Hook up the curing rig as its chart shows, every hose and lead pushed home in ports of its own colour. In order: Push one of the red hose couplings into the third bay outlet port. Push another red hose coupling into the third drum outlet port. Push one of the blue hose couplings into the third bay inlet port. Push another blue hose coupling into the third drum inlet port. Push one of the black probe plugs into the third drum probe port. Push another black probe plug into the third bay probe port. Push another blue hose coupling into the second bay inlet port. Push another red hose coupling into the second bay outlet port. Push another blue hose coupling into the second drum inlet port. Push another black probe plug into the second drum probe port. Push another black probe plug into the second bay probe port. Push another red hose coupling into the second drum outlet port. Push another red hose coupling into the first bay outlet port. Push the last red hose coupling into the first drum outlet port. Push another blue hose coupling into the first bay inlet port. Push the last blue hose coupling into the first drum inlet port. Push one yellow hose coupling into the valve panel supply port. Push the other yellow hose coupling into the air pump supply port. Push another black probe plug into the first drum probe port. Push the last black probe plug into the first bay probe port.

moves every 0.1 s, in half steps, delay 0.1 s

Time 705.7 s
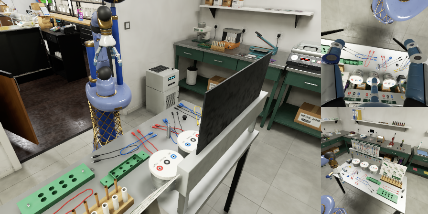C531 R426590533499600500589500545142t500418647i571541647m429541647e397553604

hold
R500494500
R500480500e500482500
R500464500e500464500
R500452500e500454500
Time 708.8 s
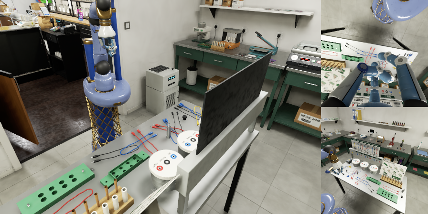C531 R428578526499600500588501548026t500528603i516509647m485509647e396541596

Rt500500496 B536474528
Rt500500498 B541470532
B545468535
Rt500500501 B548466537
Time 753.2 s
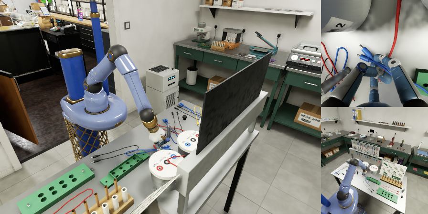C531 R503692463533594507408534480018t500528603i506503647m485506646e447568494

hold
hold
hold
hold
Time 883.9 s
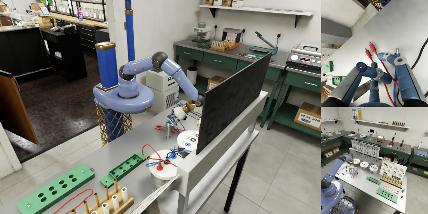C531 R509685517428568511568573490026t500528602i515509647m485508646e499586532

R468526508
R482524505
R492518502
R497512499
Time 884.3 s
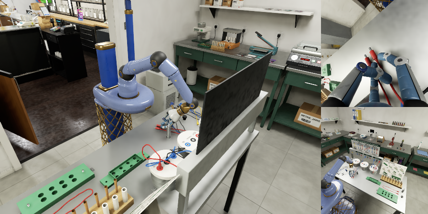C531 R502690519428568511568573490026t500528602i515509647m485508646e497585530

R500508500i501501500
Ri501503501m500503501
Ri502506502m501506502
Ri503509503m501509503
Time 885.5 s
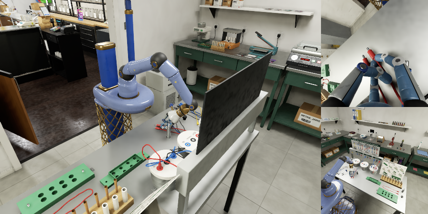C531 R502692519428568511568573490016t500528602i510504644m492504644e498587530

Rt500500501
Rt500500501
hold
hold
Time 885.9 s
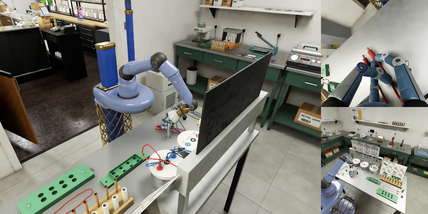C531 R502692519428568511568573490016t500528602i510504644m492504644e498587530

hold
R498478501
R499452503
R500418504498500501500
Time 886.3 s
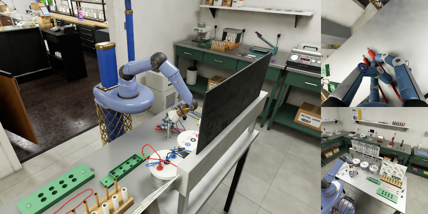C531 R502689519428568511568573490016t500528602i510505644m492505644e496583531

R500394509498500501500
R500380513496502500500
R500376518493504499500
R500374518489508497500
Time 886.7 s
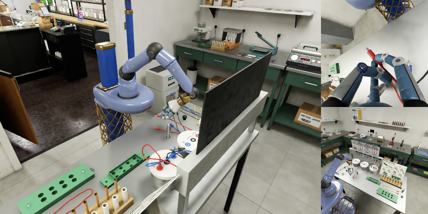C531 R502671520428569510568572488016t500528602i510505644m492505644e491572537

R501376520485514497500
R501376520477518494500
R499380521471524492500
R498384519465530489500
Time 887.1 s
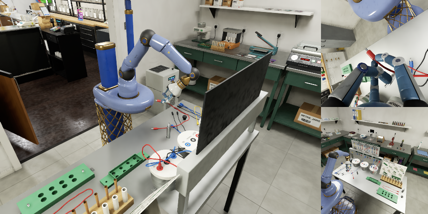C531 R503642525433574506570565471016t500528602i510505644m492505644e478554551

R497388515459536485500
R496394513457540482500
R495400512456544480500
R495408507457548477500
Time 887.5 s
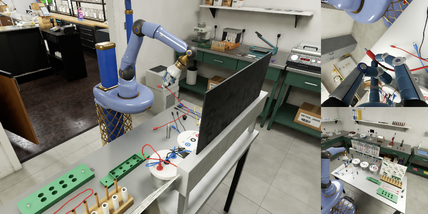C531 R503622527442581501566547441017t500528602i510505644m492505644e469547561

R494414505456550476500
R491418505459554472500
R489422501459556469500
R487428497463556467500
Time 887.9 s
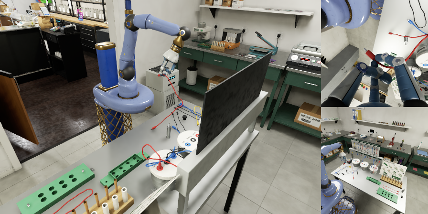C531 R502604528456590492544513411016t500528602i510505644m492505644e457542572

R486430494465558466500
R484434490467560463500
R481438485471562461500
R476444479474562459500
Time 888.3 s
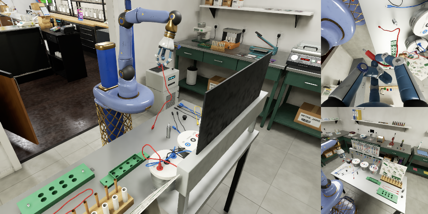C531 R500590527474595482503482402017t500528602i510505644m492505644e447540580

R473448474476562458500
R470456468480562456500
R467464463483562455500
R464474456489560452500
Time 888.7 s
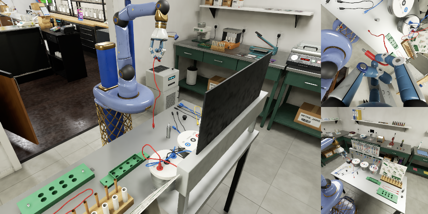C531 R494578520495596472447474419017t500528602i510505644m492505644e436541590

R463480454490560451500e477506543
R465486453495560451500
R464490451498560449500
R464494449502558447500
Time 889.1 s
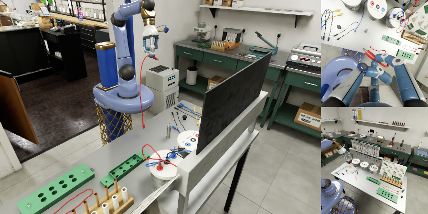C531 R487575511515592465412496452016t500528602i510505644m492505644e433542597

R464496447504556446500
R467498445508554446500
R467500440512552444500
R467502436515550445500
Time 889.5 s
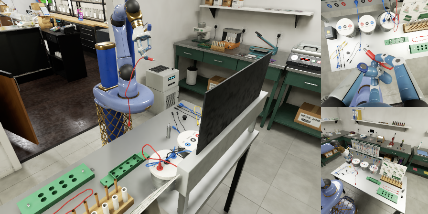C531 R480574499534585459406533491017t500528602i510505644m492505644e432543599

R466504434516548444500
R467504432519546445500
R467506427522542446500
R469506426520532456500
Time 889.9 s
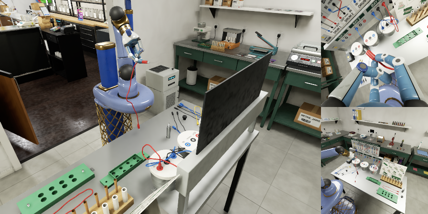C531 R474574485551573454429565527017t500528602i510505644m492505644e434541593

R472504433515524468500
R481504451507514483500
R489502470501504493500
R496502484
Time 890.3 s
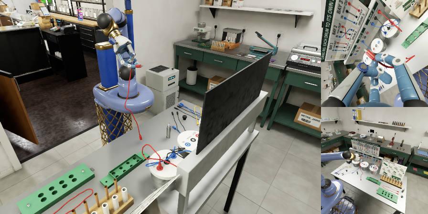C531 R469575473558567453449574543017t500528602i510505644m492505644e437540584

R497500490
hold
hold
hold
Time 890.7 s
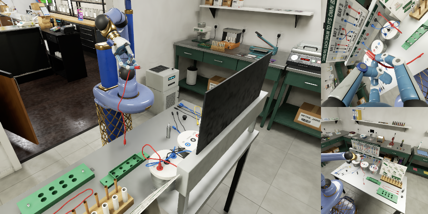C531 R468575471558566453449575542017t500528602i510505644m492505644e438540582

hold
hold
R500500500
hold
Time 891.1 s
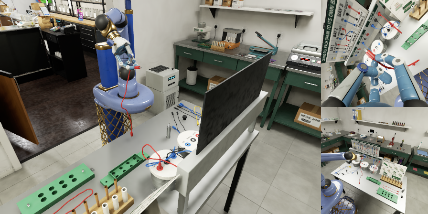C531 R468575472558566453449575542017t500528602i510505644m492505644e438540582

hold
hold
hold
hold
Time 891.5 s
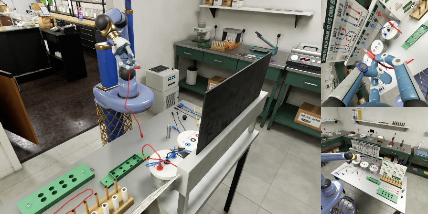C531 R468575471558566453449575542017t500528602i510505644m492505644e438540582

hold
hold
hold
hold
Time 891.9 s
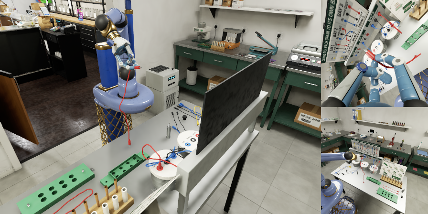C531 R468575471558566453449575542017t500528602i510505644m492505644e438540582

hold
hold
hold
hold
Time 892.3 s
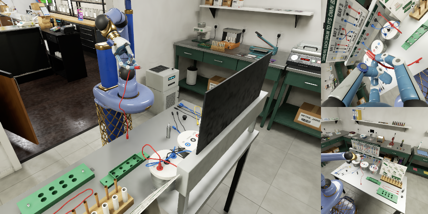C531 R468575471558566453449575542017t500528602i510505644m492505644e438540582

hold
hold
hold
hold
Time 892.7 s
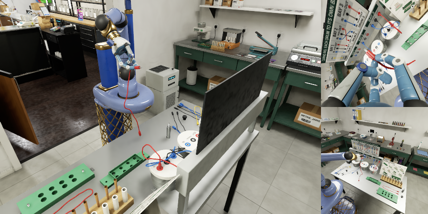C531 R468575471558566453449575542017t500528602i510505644m492505644e438540582

hold
hold
hold
hold
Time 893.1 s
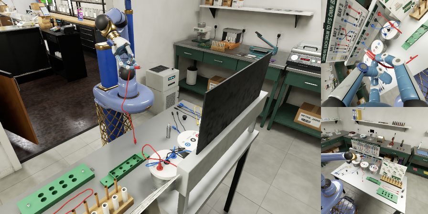C531 R468575471558566453449575542017t500528602i510505644m492505644e438540582

hold
hold
hold
hold
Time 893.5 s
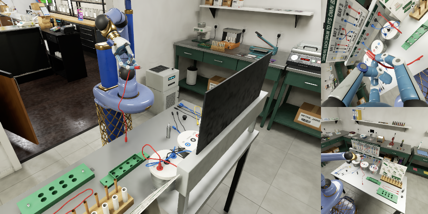C531 R468575471558566453449575542017t500528602i510505644m492505644e438540582

hold
hold
hold
hold
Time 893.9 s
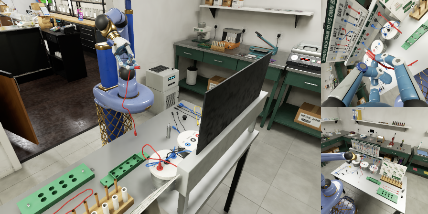C531 R468575471558566453449575542017t500528602i510505644m492505644e438540582

hold
hold
hold
hold
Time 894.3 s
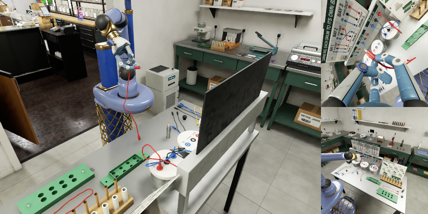C531 R468575471558566453449575542017t500528602i510505644m492505644e438540582

hold
hold
hold
hold
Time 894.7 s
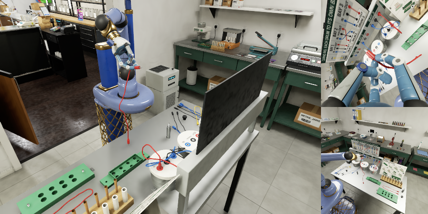C531 R468575471558566453449575542017t500528602i510505644m492505644e438540582

hold
hold
hold
hold
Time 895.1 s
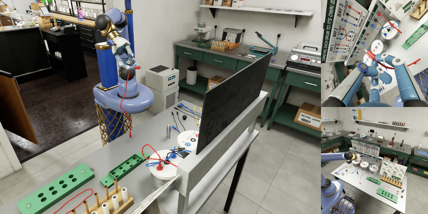C531 R468575471558566453449575542017t500528602i510505644m492505644e438540582

hold
hold
hold
hold
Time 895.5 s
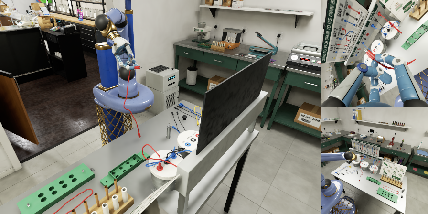C531 R468575471558566453449575542017t500528602i510505644m492505644e438540582

hold
hold
hold
hold
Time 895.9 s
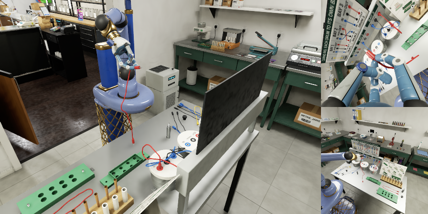C531 R468575471558566453449575542017t500528602i510505644m492505644e438540582

hold
hold
hold
hold
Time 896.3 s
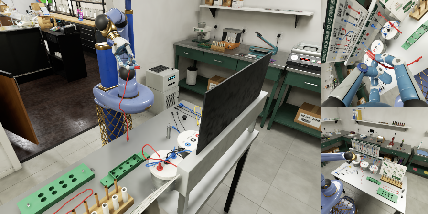C531 R468575471558566453449575542017t500528602i510505644m492505644e438540582

hold
hold
hold
hold
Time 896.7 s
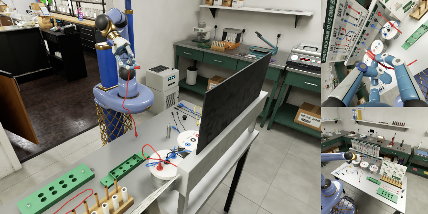C531 R468575471558566453449575542017t500528602i510505644m492505644e438540582

hold
hold
hold
hold
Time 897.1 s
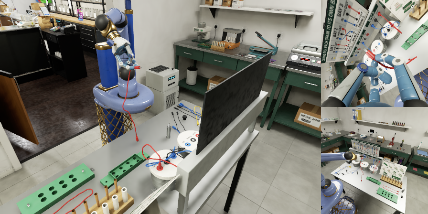C531 R468575471558566453449575542017t500528602i510505644m492505644e438540582

hold
hold
hold
hold
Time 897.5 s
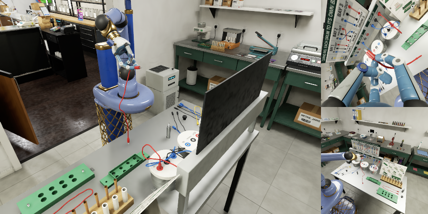C531 R468575471558566453449575542017t500528602i510505644m492505644e438540582

hold
hold
hold
hold
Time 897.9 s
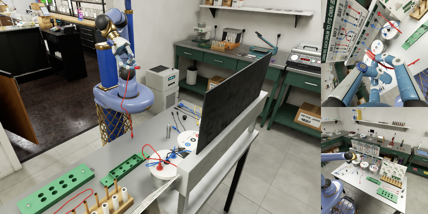C531 R468575471558566453449575542017t500528602i510505644m492505644e438540582

hold
hold
hold
hold
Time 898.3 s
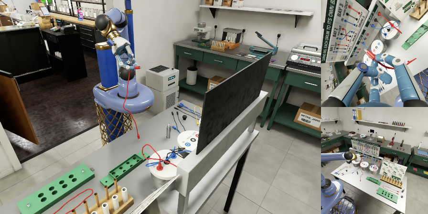C531 R468575471558566453449575542017t500528602i510505644m492505644e438540582

hold
hold
hold
hold
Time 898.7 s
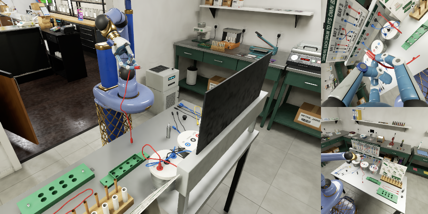C531 R468575471558566453449575542017t500528602i510505644m492505644e438540582

hold
hold
hold
R508516494
